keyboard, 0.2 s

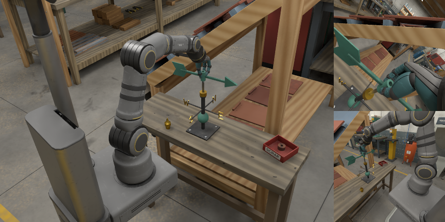R 109 710 1241, 0 100 2, 63 -2 78, 13, tips 14 24 105, 18 50 106, 4 51 105. Base. Camera 1758, -4 58 81, 100 6 0

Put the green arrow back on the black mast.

> f4 x13
